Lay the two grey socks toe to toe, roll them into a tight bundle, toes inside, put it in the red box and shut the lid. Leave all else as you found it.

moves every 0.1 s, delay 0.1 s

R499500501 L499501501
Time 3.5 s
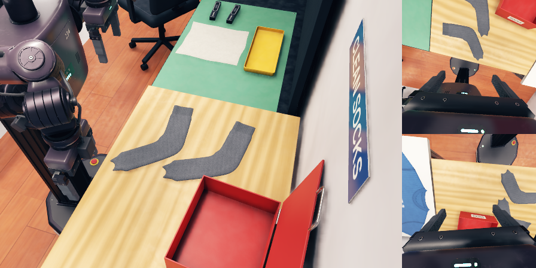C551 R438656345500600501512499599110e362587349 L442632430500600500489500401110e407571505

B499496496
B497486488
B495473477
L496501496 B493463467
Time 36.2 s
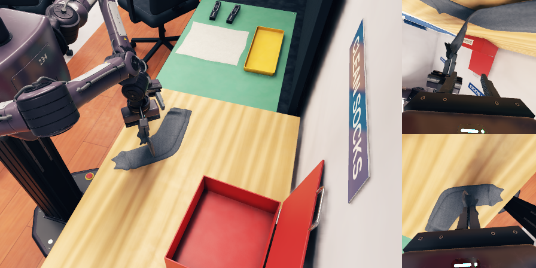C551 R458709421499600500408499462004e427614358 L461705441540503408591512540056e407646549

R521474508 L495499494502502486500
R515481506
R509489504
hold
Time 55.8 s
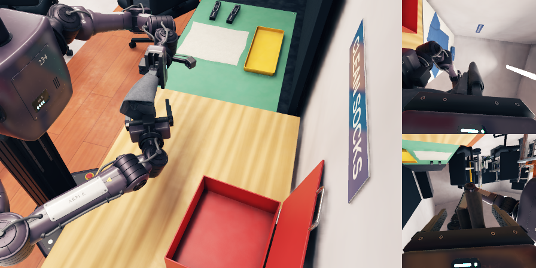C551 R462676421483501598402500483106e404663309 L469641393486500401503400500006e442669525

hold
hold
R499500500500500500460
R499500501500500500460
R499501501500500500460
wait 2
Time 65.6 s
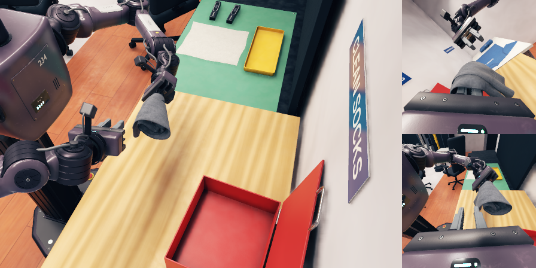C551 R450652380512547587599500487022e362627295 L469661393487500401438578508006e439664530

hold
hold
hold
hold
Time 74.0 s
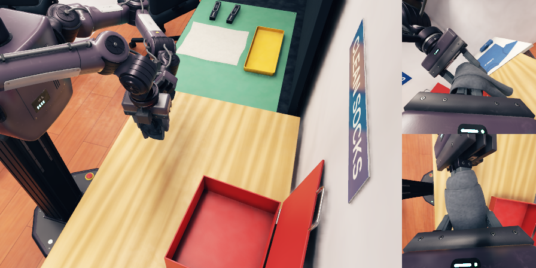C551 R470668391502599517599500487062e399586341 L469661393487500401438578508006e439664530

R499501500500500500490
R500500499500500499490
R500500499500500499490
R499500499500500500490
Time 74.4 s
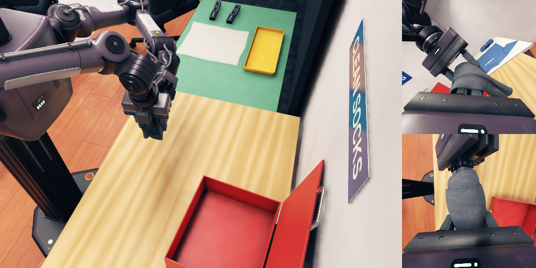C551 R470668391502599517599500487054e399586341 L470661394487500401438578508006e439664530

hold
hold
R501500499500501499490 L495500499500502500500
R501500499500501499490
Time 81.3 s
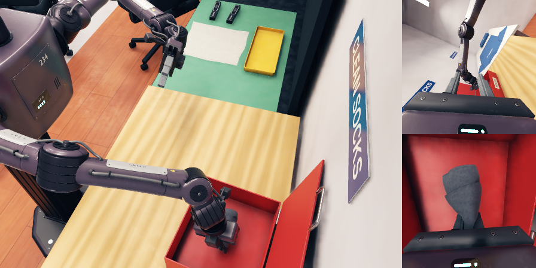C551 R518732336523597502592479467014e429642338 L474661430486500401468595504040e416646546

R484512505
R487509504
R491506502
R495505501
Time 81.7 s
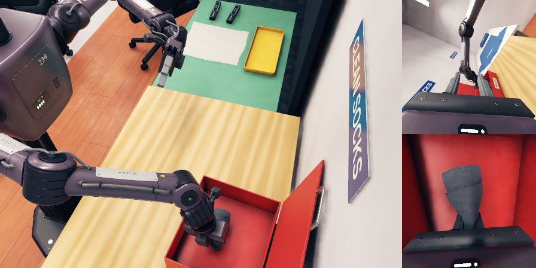C551 R514735337524597502592478466014e426640332 L474661430486500401468595504040e416646546

hold
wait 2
R497501500500500501540
R497499500500500501540
R498499500500500501540
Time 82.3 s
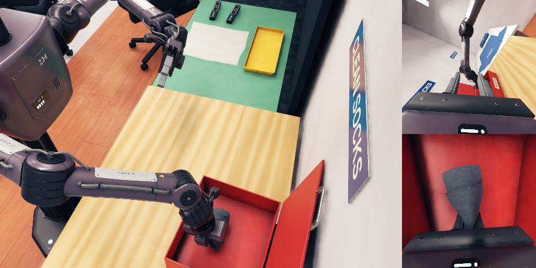C551 R513735337523597502592479467014e426640332 L474661430486500401468595504040e417647546

R498499500500500500540
R498499500500500500540
R499497499500500500540
R499490499500500500540
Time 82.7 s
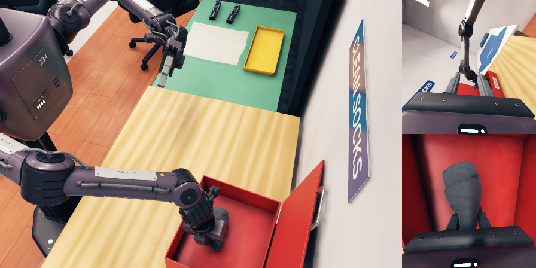C551 R513734338523597502592479467054e426639332 L474661430486500401468595504040e416647546

R498482500501500500538
R498475500
R498471500500500500500
R498463500
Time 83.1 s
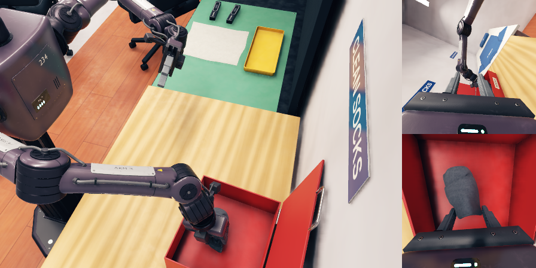C551 R513725338523597503592479467074e424633331 L474661430486500401468595504040e416646546

R499457500
R499463499
R498475499
R498488499
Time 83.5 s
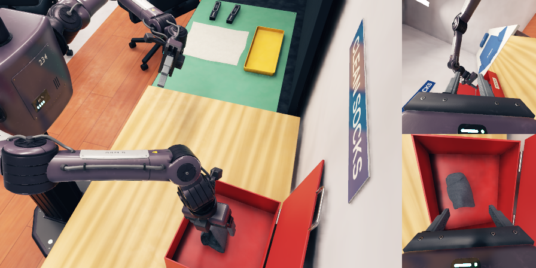C551 R513709338523597502592479467092e422625331 L474661430486500401468595504040e416646546

hold
hold
hold
hold
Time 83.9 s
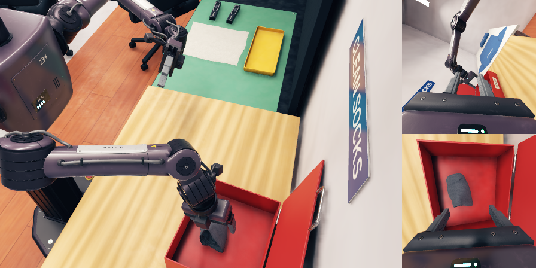C551 R513707338523597502592479467092e422625332 L474661430486500401468595504040e416647546

R497501499
hold
hold
R498501499
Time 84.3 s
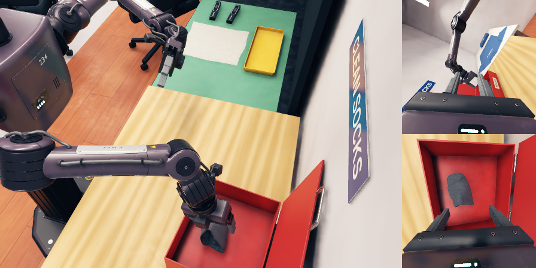C551 R513707337523597502592479467092e422625331 L474661430486500401468595504040e416646546

hold
hold
R505490498496502493460
R513476498491503485460
R522459497487505476460
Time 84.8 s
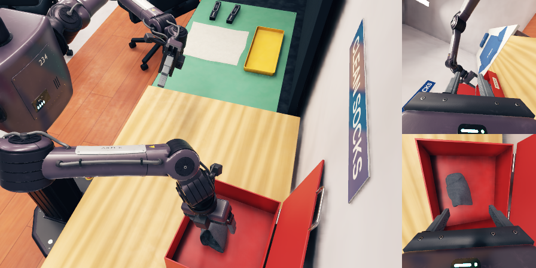C551 R515704337530595498589471466092e419622328 L474661430486500401468595504040e416646546

R529447496483507468500
R532439497480507464500
R532437497479508463460
R533436496480508463460
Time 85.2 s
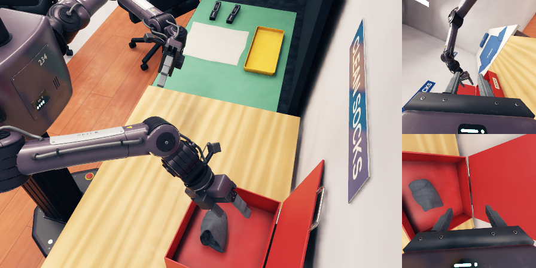C551 R528679336568567471561425473062e415613327 L474661430486500401468595504040e416647546

R532437496480508465473
R532445493482507469500e516506520
R531456490486505475500e517514516
R525470487490504482500e515513515
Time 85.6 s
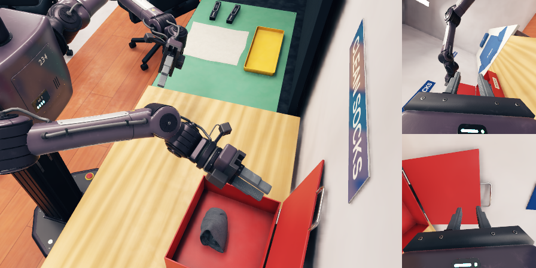C551 R543654334585517451515401492028e420615334 L474661430486500401468595504040e417647546

R518481489493503488500
R508491494496501494500
R501498498
hold
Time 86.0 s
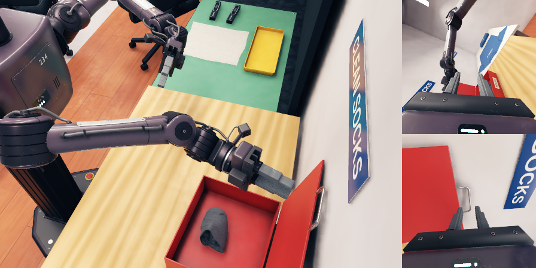C551 R550647331585500447500400500028e423617338 L474661430486500401468595504040e416646546

hold
hold
hold
hold
hold
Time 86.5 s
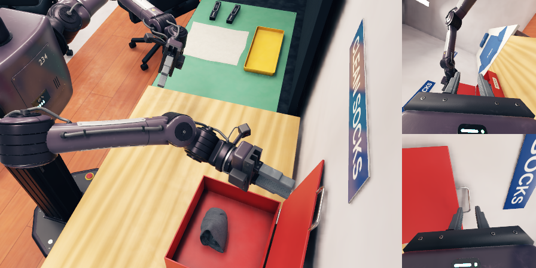C551 R550647331585500447500400501028e423617338 L474661430486500401468595504040e417646546

R498500498
hold
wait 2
R505500495e504508502
R513501491e507515503
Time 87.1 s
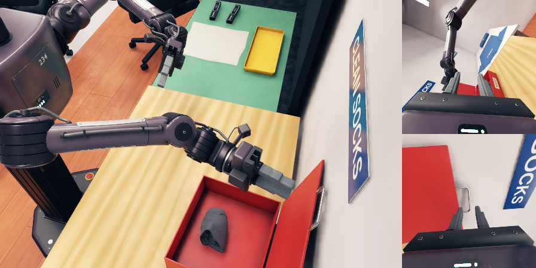C551 R551646330585500447500400501028e423618338 L474661430486500401468595504040e416646546

R517502488e510517507
R519501487e511518511
R519500487e511521511
R517500487
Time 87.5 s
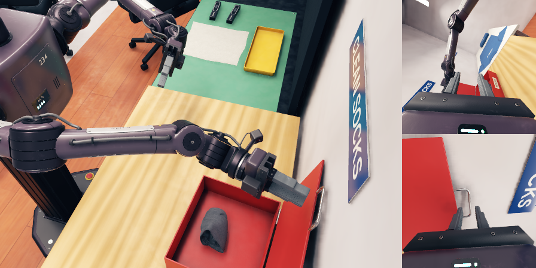C551 R559647325585500447500400501028e427626341 L474661430486500401468595504040e416646546

R514500488
R511500491
R505500495
hold
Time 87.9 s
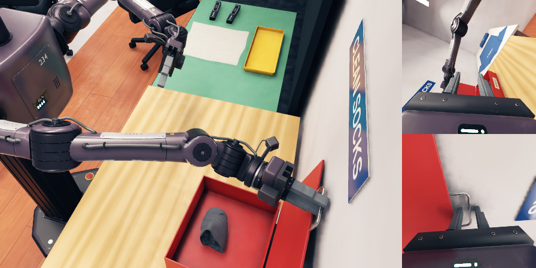C551 R565647321585500447500400501028e430631346 L474661430486500401468595504040e416646546

hold
R501500497500500500472
hold
R502500497
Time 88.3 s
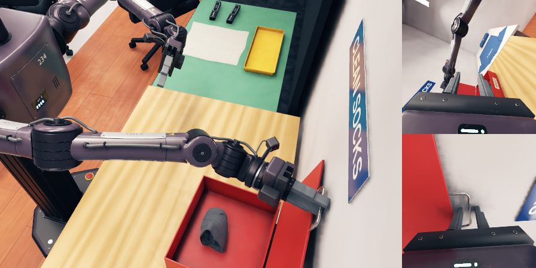C551 R565647321585500447500400501028e430632346 L474661430486500401468595504040e417647546

hold
hold
hold
R502502496500500500500
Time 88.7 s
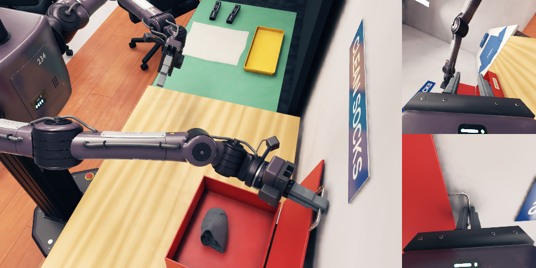C551 R566646321585500447500400500006e431632346 L474661430486500401468595504040e417647546

hold
hold
hold
R496501499
R490500501499500501500
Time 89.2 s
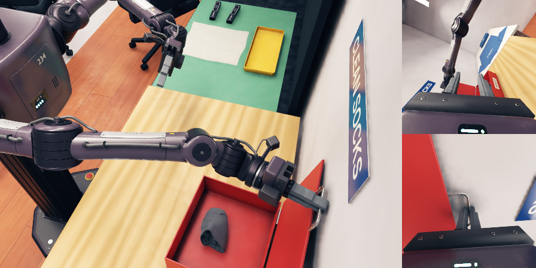C551 R565646321585500447500400499005e430631346 L474661430486500401468595504040e417647546

R479499506500500502500
R467498511500500503500
R458500515500500504500
R453503517500501505500
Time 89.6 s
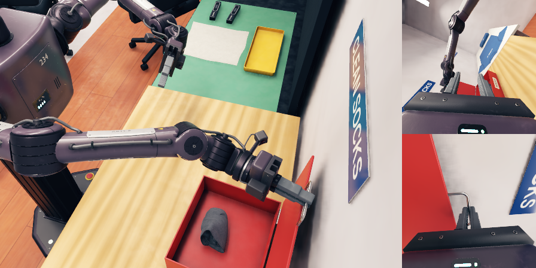C551 R554645326585503447502400498006e423620335 L474661430486500401468595504040e416646546

R450508518501501505500
R449512519501500505500
R449517519500500505500
R451521519500500505500
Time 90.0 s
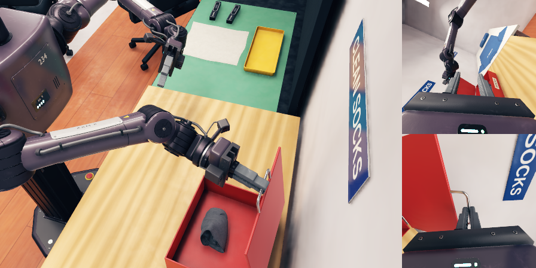C551 R532649334585509447508400496006e414617324 L474661430486500401468595504040e417646546

R453526518501500506500
R454530517501500506500
R456534517500500506500
R462535517500500505500e510521503
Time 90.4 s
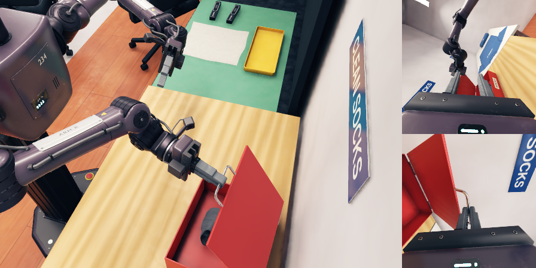C551 R512661342584516447514401493006e413625318 L474661430486500401468595504040e417647546

R473529515500499504500e511483521
R483521508500499504500e507457531
R488516505500500503500e504464527
R488517505e505477525
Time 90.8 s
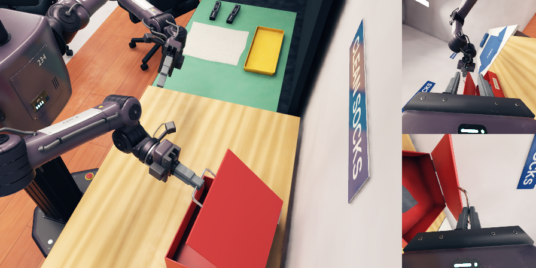C551 R503670346583520448518402492006e416615328 L474661430486500401468595504040e417647546

R488517505500500502500e505481525
R486522506500500503500e507483529
R480535509501500504500e512486540
R476546511501499504500e516493548
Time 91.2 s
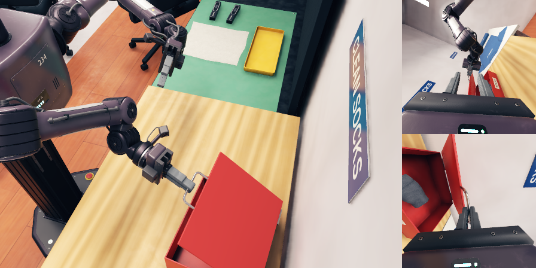C551 R496680349582523448522403490006e420609342 L474661430486500401468595504040e417647546

R478551510501499504500e518503551
R481552508501500505500e517511550
R485552506501500505500e516521537
R489548505501499504500e514529518
